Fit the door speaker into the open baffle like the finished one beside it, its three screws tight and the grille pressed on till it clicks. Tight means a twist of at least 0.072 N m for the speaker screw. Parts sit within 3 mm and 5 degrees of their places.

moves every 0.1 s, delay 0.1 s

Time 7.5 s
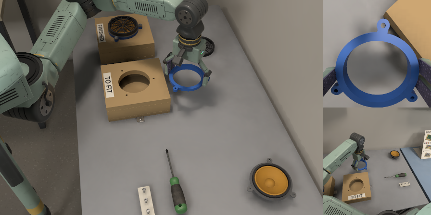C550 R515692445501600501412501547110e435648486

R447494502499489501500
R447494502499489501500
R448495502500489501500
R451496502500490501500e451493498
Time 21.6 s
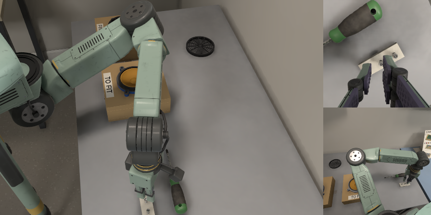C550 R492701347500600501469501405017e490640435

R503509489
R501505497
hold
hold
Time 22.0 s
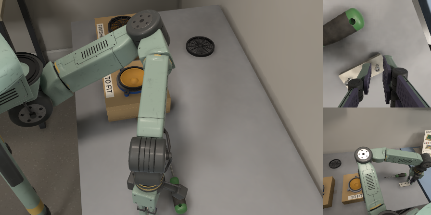C550 R493704342499600501472500404017e491641432

R501504500500500499500
R501507500
R501507500
R501505501
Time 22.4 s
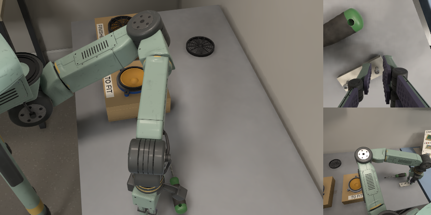C550 R493707342500600501472501404017e491641432

R500503501
hold
hold
R500500500499500500489
hold
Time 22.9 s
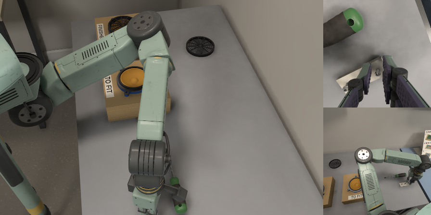C550 R493707342500600501472501404017e491642432

R500500500500500500500
hold
hold
hold
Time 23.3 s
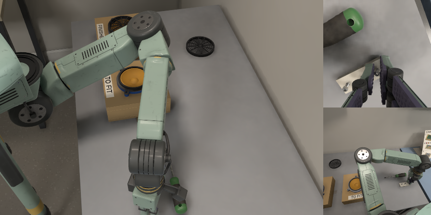C550 R493707342500600500472500404008e491642432

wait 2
R500496500
R500491500
R500484502500499500500
R500479507500498500500
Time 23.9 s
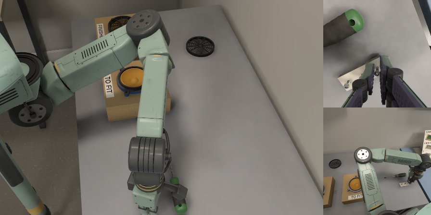C550 R493702343500600500472500404008e491640433

R500479518500495500500e494504517
R500482531500492500500e491513528
R501487543500489500500e482508539
R501490549501487500500e474501543
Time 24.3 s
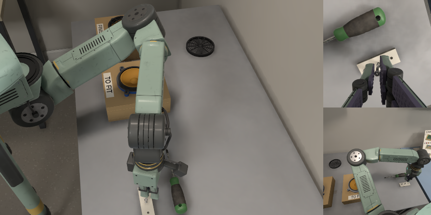C550 R493695355501600500483500401008e486642445

R500490552501486501500
R500491553500486501500
R500491553500486500500
R500490553501486500500e455494538
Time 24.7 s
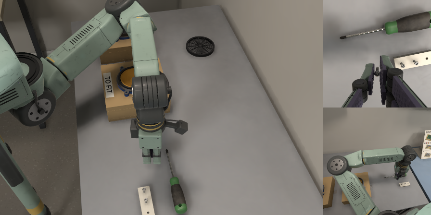C550 R494691380501600499506499400008e470643464

R500490553501486501500
R500490552501486501500
R500491552501486500500
R500491552501486500500
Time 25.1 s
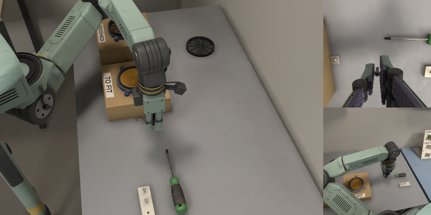C550 R494686403501600500528500404008e451643478

R500490553501486500500
R500491551501486501500e460499514
R501493552501486501500e460498511
R501495553501486500500e462499508
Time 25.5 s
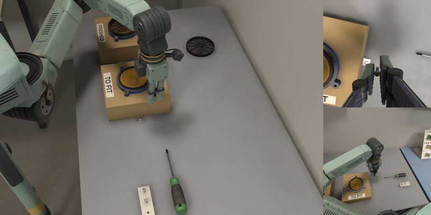C550 R494683426500600500547500412008e432643485

R501497553501486500500e459490504
R500499552501486500500e463489501
R500502544501488500500
R500506536501491500500
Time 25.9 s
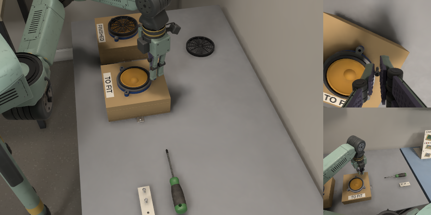C550 R495683445500600500562500421008e417642487

R500508523501494500500
R500507510
R501504503500499500500
hold
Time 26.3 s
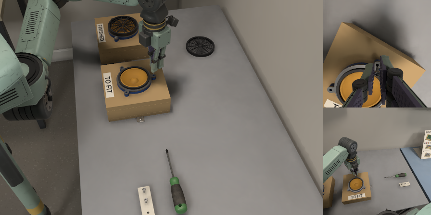C550 R495685452500600500567500425008e414644488

hold
hold
R500502499502500501500
R500505499503500501500
R500506499502500501500
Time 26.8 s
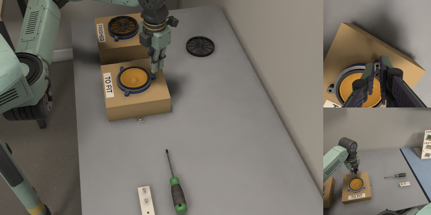C550 R495686451499600503566503425008e415643487

R500507499501500501500
R500509500
R500509500
R500508500
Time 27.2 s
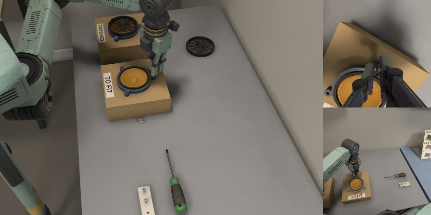C550 R495689451498600504566504425008e416644488

R500506500
hold
hold
hold
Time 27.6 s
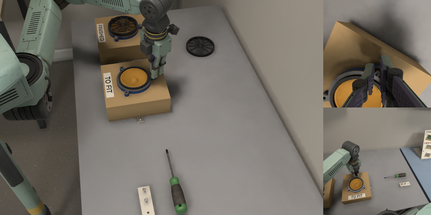C550 R495692451498600503566504425008e416644488

R500500500500500500509
hold
hold
hold
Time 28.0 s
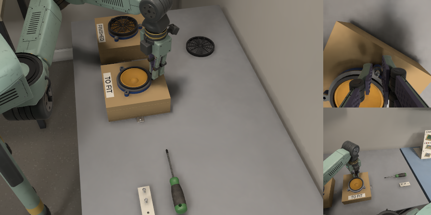C550 R495692451498600503566504425017e416644488

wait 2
R500496499
R500491497
R500489487
R499489474
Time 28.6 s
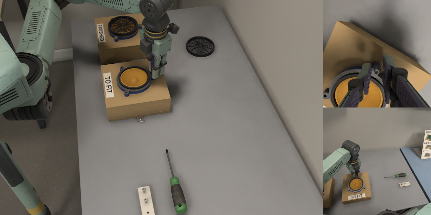C550 R495688449498600503566504425017e417642487

R498493459
R498497449
R497502445499500500500
R497504444
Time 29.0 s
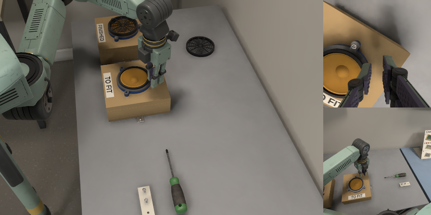C550 R494687428498600504566504425017e426636484

R497507444e539500492
R498510446499500499500e545510492
R498512446e545506488
R498511446e549507483
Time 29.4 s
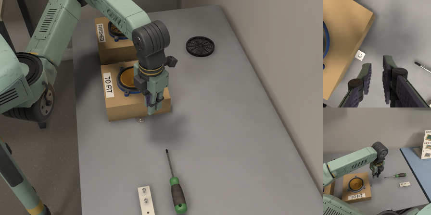C550 R492691404499600503566503425017e444636479

R497511445498500500500e549505477
R498512445e550508473
R498511446e550510469
R497511446e546503463
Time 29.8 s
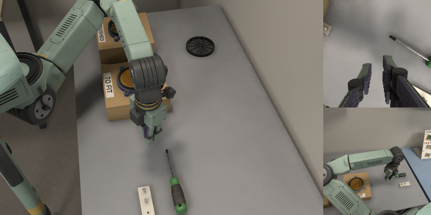C550 R491695383499600502566502425017e467639466

R497511446499500499500e541499459
R498511446e542510457
R498512450e537513458
R499512457e527506462
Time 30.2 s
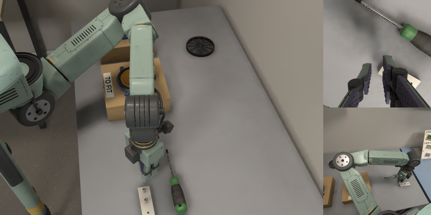C550 R489700359499600502566502425017e484642446

R499510471498500499500
R499508485
R500505495
R501501499
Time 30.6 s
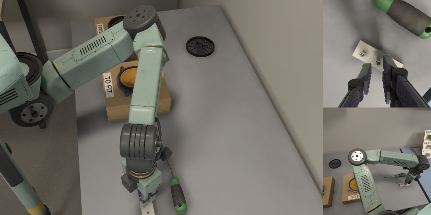C550 R488704349500600501566500425017e489642439

hold
hold
R500504501
R500507501
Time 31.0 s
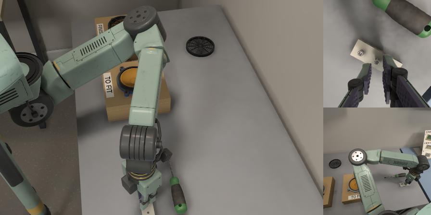C550 R489705349500600500566500425017e489643439

R500507500
R500505500
R500503500
R500501500
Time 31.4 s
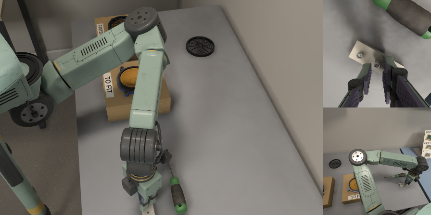C550 R489707349500600500566500425017e489644439

hold
R500500500500500500489
hold
hold
hold
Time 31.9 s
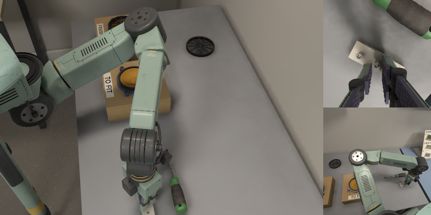C550 R489707349500600500566500425009e489644439

hold
hold
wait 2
R500496500
R500491500
